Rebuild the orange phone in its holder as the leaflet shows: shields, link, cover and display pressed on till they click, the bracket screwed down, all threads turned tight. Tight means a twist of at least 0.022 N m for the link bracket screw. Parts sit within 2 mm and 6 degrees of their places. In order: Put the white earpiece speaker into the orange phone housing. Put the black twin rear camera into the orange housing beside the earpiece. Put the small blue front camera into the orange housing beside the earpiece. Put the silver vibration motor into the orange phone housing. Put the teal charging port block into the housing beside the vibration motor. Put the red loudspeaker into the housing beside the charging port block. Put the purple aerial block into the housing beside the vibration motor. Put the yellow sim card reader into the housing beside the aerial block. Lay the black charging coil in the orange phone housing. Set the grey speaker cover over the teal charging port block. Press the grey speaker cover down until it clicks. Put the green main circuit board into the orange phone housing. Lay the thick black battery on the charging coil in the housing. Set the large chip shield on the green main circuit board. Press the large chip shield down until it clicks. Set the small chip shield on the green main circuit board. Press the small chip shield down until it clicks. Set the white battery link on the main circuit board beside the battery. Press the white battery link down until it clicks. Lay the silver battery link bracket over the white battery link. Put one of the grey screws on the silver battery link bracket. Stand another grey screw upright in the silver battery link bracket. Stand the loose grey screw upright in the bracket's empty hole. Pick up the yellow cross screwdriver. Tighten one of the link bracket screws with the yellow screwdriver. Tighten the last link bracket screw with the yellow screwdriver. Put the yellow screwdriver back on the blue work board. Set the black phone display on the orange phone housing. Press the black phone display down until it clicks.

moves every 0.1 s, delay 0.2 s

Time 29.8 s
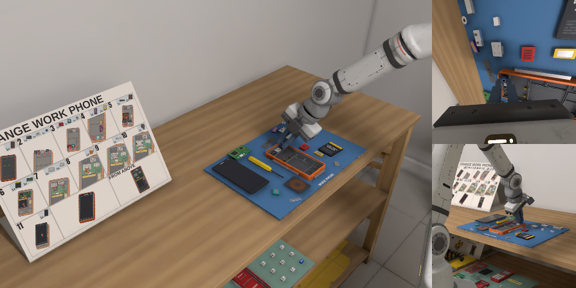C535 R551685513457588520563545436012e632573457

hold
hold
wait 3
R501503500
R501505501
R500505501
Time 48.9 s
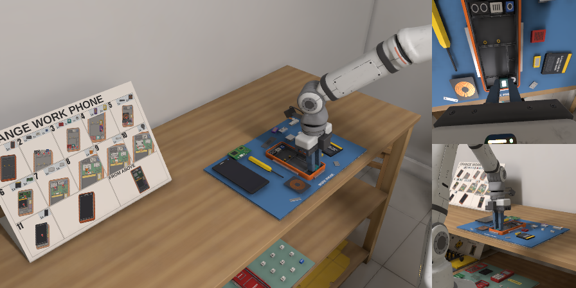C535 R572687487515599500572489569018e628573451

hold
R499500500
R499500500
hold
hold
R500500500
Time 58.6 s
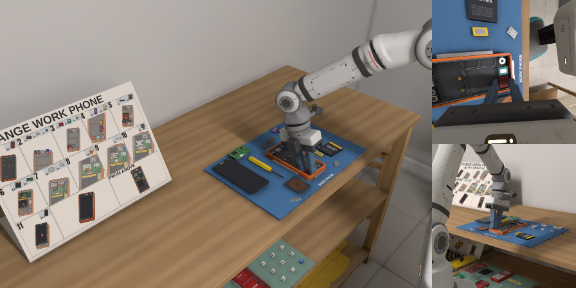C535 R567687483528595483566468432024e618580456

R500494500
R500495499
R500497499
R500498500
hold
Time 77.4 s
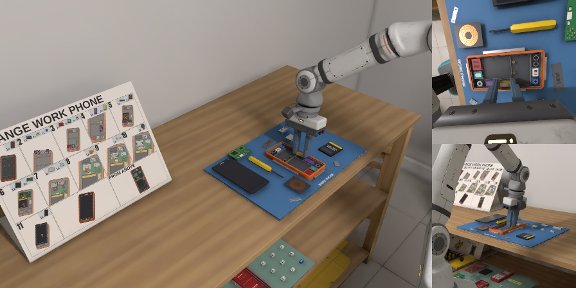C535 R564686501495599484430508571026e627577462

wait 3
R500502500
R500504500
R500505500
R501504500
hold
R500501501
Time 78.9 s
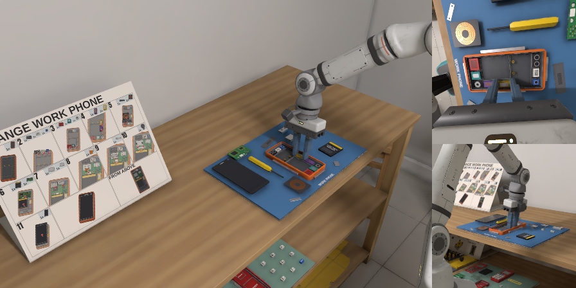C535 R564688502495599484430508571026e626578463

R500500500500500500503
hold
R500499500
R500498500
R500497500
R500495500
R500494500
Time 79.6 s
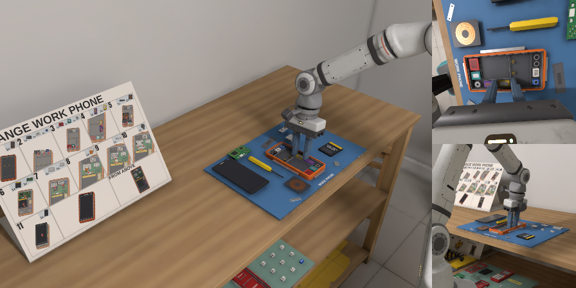C535 R564688502495599484430508571029e626578463

R500495500
R500496500
hold
hold
hold
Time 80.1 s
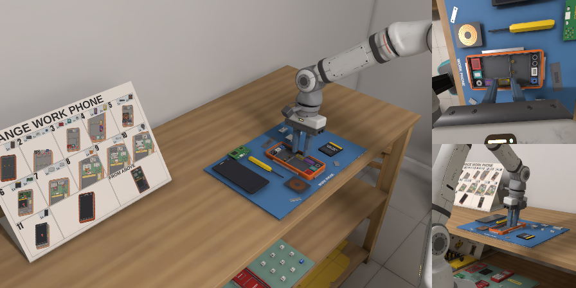C535 R564685502495599484430508571029e627577462

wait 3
R500499500
R500497499500500500540
R499495494501500500500
R496494487502500500500
R492496473503500499500
R488498461504500498500
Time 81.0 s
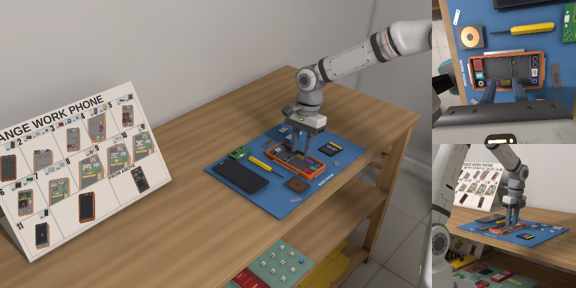C535 R564684500495599485430508571040e628576461

R485499453506500498500
R484499450506500498500
R485500451506500499500
R487502456505500499500
R490505468503500499500
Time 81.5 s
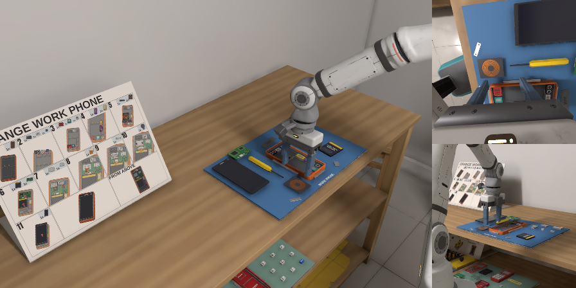C535 R556683475499600496430502572069e627573447

R494508481502500499500
R497508492
R499506497
hold
hold
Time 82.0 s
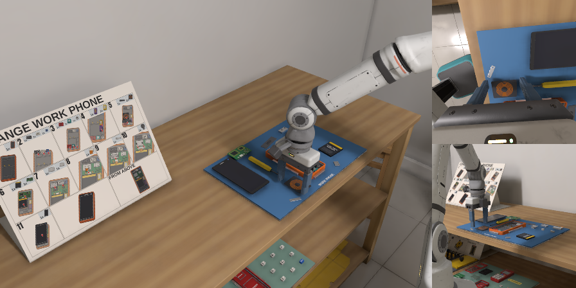C535 R553687466500600500430500572069e624573443

hold
hold
R500500500
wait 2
R500502500
R500505500
R500505500
R500504499500501500500
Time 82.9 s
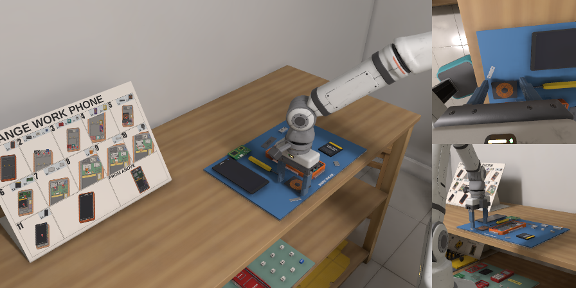C535 R553688466500600500430500572069e623574443

R500503499
R500502500
hold
R501500500500500500490
hold
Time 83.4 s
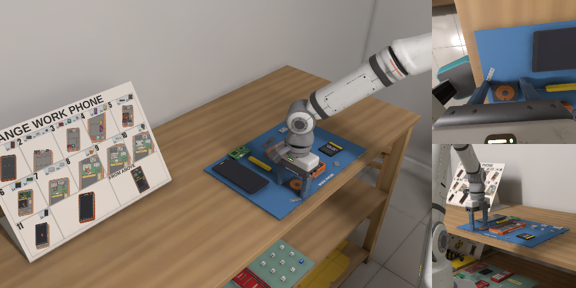C535 R553689466500600500431500572069e623574443

hold
hold
hold
hold
R500496500
R500492500500501500500
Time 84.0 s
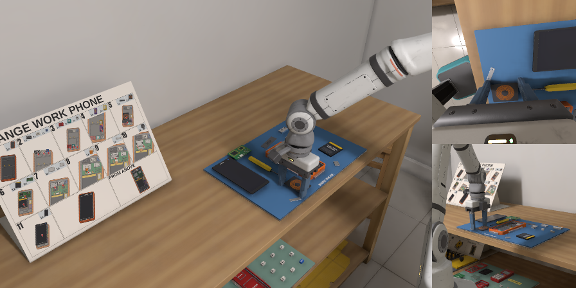C535 R553689465500600500431500572061e623574443

R500488502500505500500
R501486504499510501500
R503487507499520502500
R505491511499530502500
R506495513499537503500
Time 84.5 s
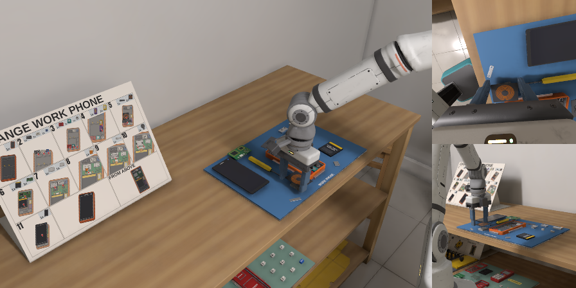C535 R553684467499600499439501580061e625573443

R506498514499540503500
R507499514500541503500
R506500515501541503500
R506500515501541503500
R506500514501541503500
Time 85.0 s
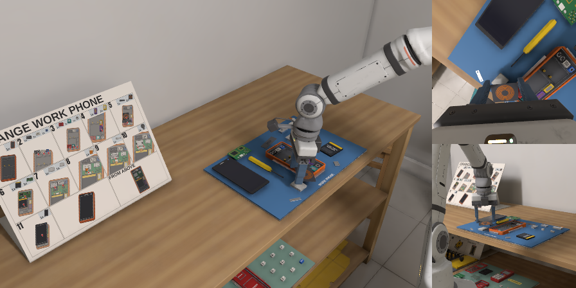C535 R556682475493600501513499599061e631571444

R506500514502541503500
R506499514503541503500
R506500515503541503500
R506500515503541502500
R507500514503541501500
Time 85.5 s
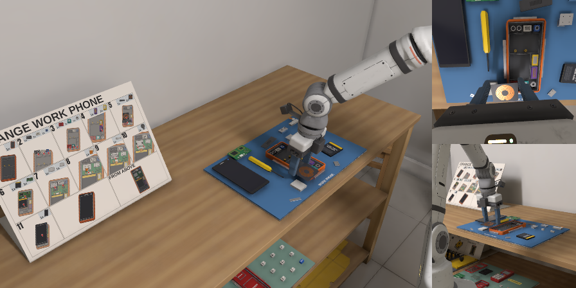C535 R559682481492599510573499568061e633570444

R506500514503541501500
R506500514503541501500
R506500515503541500500
R507499514504541499500
R506499514504541499500
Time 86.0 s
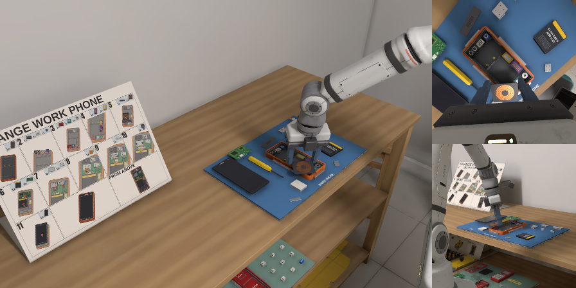C535 R563683490503598519600498491061e630571447

R506501513503539499500
R505502513502535499500
R504503509502525499500
R502504505501515499500
R501505502500507500500
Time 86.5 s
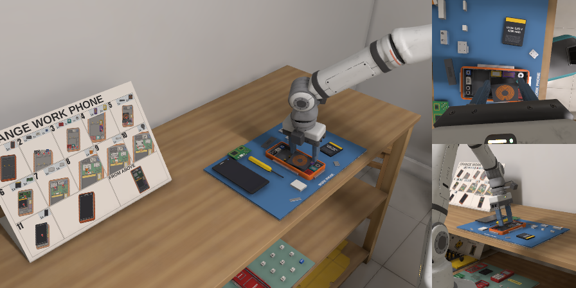C535 R566683497518597517574498432061e625575451

R500504501500502500500
hold
hold
R500500500
hold
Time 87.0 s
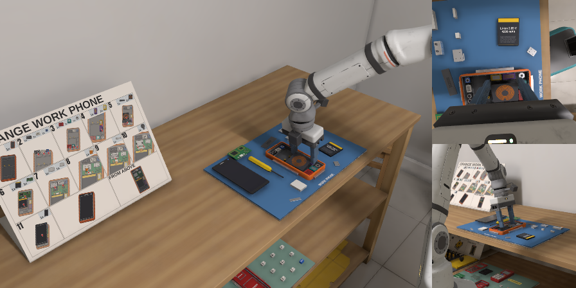C535 R566685497519597516569498428061e623576452

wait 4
R500503500
R501505500500501500500
R501505500
R500503500
R499502500
R499501500
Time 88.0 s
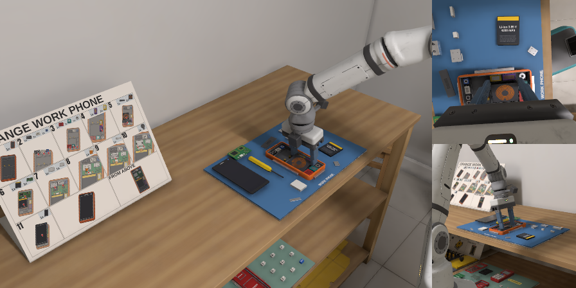C535 R566687497519597516569498427061e622576453

R499501500
R499500500
R499500500
hold
hold
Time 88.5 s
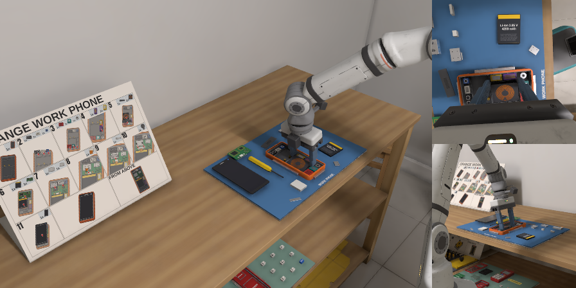C535 R566687497519597516569498427061e622577453

R500500500500500500503
hold
R500499500
R500498500
R500497500
R500495500
R500494500
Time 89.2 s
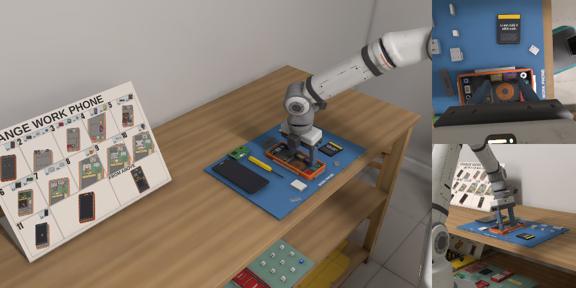C535 R566687497520597516569498427064e622577453

R500494500
hold
hold
hold
hold
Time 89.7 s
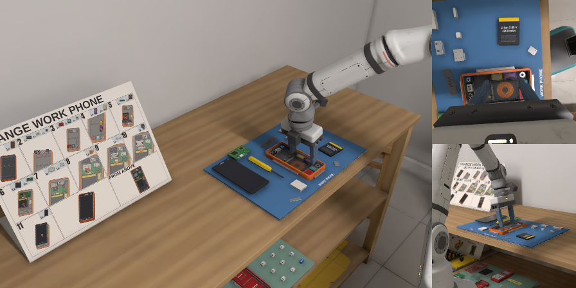C535 R566685497519597516569498427064e623576452

R500499500
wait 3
R500499500
R500498500500500500466
R497497504499499501500
R492497509498498502500
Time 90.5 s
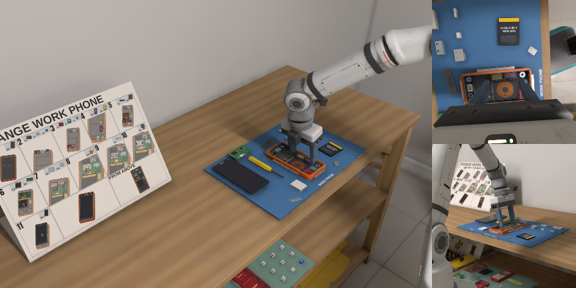C535 R566684497519597516569498427061e623576452

R484498519497496504500
R476499528495494506500
R471499534494492507500
R469500536493492507500
R470501535493493507500
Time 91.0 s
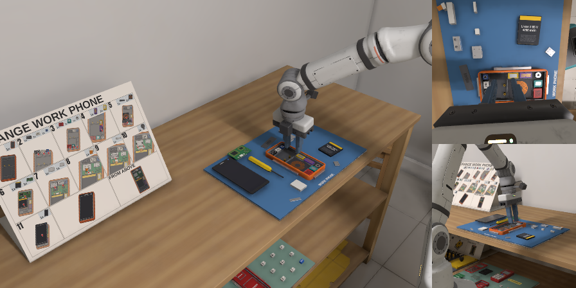C535 R557683507512599511574499433030e620578457

R472503532494493506500
R480505523496495505500
R488508513497497503500
R495507506
R498506502
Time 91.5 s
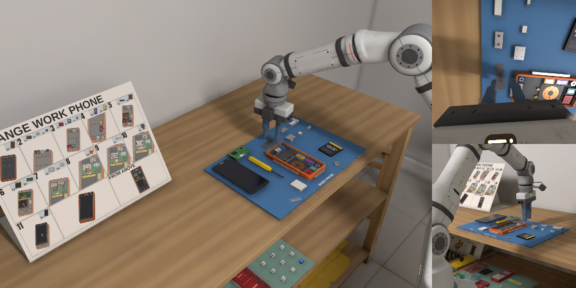C535 R544685523501600500582500442030e612590471

hold
hold
hold
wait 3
R500504500
R500508500
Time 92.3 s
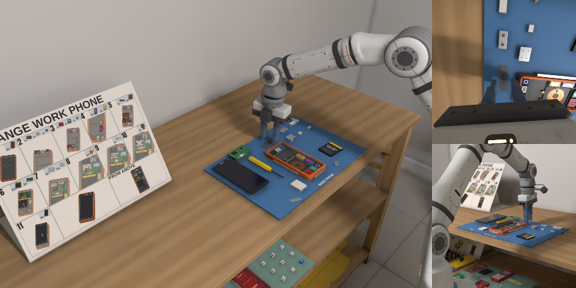C535 R543687523500600500582500442030e611591472

R500509501500501500500
R500507501
R500505500
R500503500
hold
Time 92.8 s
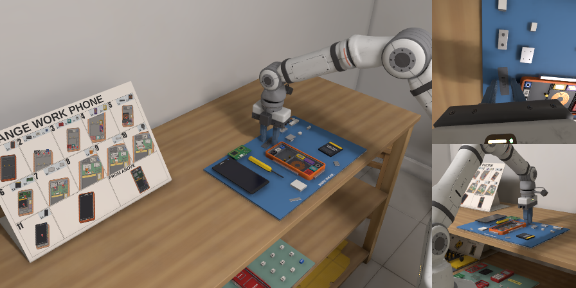C535 R543690524500600500581500442030e610592473

R500502500500500500490
hold
hold
hold
R500502500
hold
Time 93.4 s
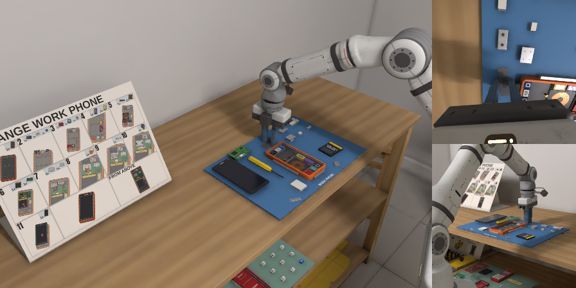C535 R543690523500600500581500442021e610593473

hold
hold
R500502500500500500510
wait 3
R501501499
R501499499
R501496499
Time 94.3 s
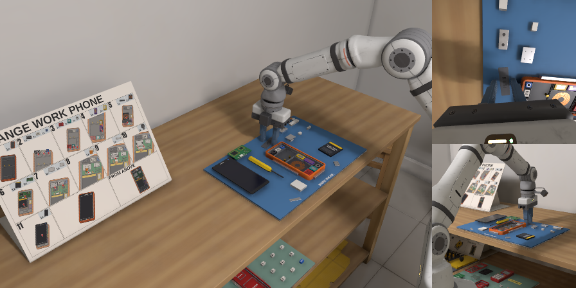C535 R543690524500600500581500441031e610593473

R501492500
R500493500
R500496500
hold
hold
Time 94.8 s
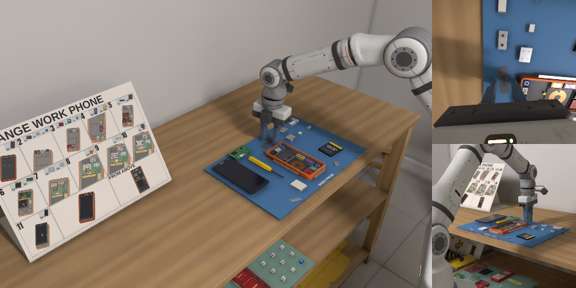C535 R543688523500600500581500442031e611592472

hold
R500497500
R500494500
R500490500
R500490500
R500492500
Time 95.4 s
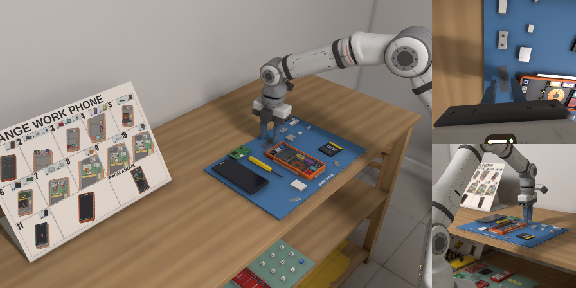C535 R543686523500600500581500442031e611591472

R500497500
R500503500
R500507500
R500508500
R501506500
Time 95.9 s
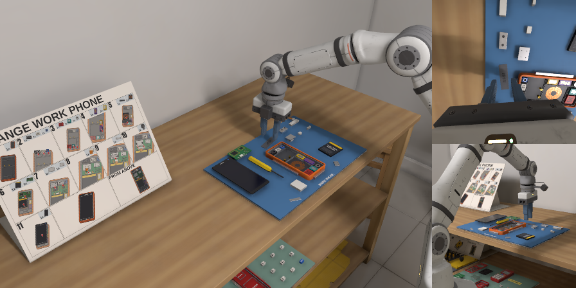C535 R543685524500600500581500442031e611591472

R501503500
hold
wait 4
R500504500
R500508500
R500509500
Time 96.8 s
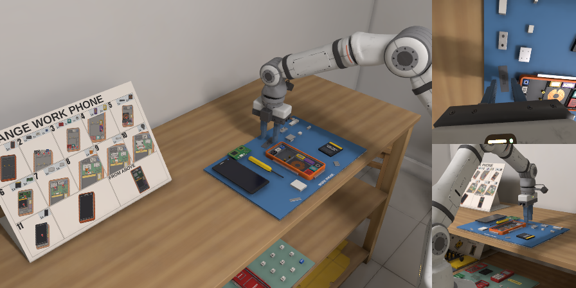C535 R543687524500600500581500442031e611591472

R500507500
R500505500
R500503500
hold
R500502500500500500489
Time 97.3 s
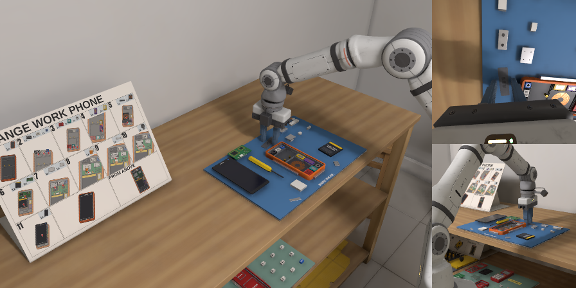C535 R543690524500600500581500442031e610593473

hold
hold
hold
R499502500500500500497
hold
R500502500
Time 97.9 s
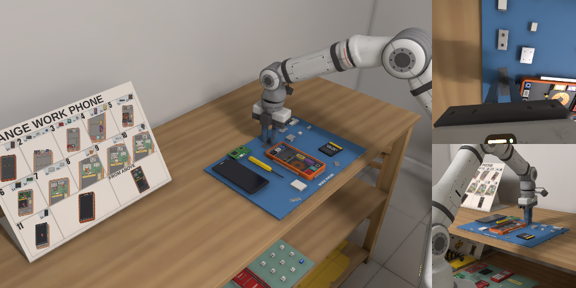C535 R543690524500600500581500442021e610593473

R500502500500500500496
R500502500500500500509
hold
R500498500
R501493499
R504487495500501499500
R508483489499502498500
R516483479497503497500
R524487470496504495500
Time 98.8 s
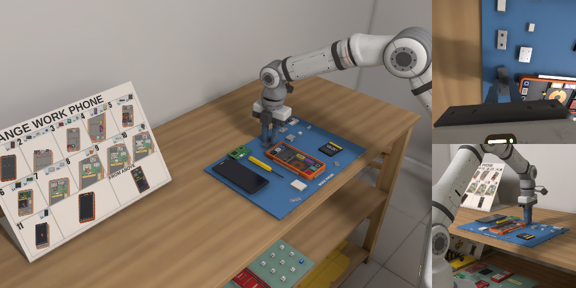C535 R544687522501600500581499441021e612590471

R528492463495505494500
R530498460494505493500
R531500459493505493500
R531500459493505493500
R529500462494505493500
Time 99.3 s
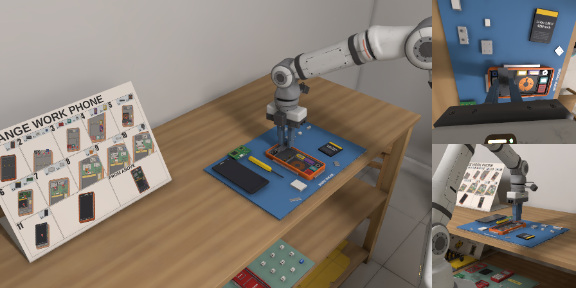C535 R557683504510599491575486435021e620581462

R526501466495505494500
R519503475496504496500
R512505484497502497500
R505506493
R501505498
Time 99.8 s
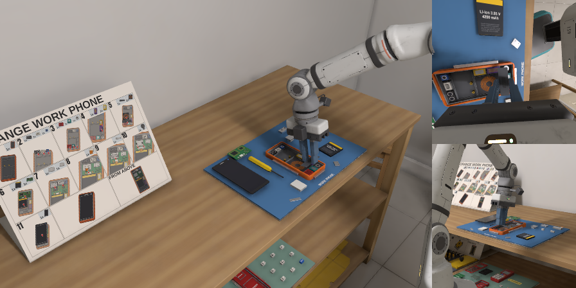C535 R570683487518597481568474431021e625576456

R500503500
hold
hold
hold
hold
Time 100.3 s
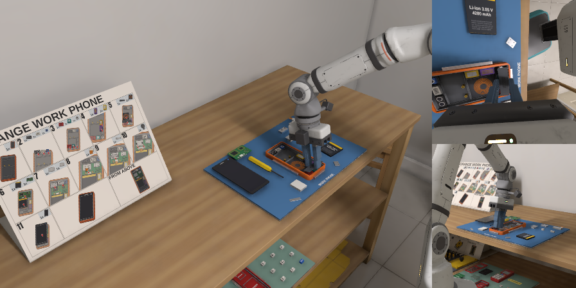C535 R571685486519596480567472431021e624576456

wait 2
R500502500
R500504500
R500504500
R500503500
hold
R500501500
hold
